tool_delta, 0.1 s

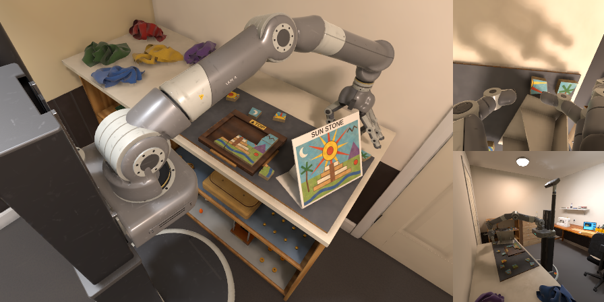R 452 691 740, -2 100 -10, 80 -4 -60, 40, tips 0 -33 158, 30 121 160, 0 30 160, -30 124 157. Base. Camera 1570, 2 74 67, 100 -3 0

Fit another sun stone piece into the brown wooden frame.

R493525508499501491501t500501500i500503497m500500500r500500500 B500500500
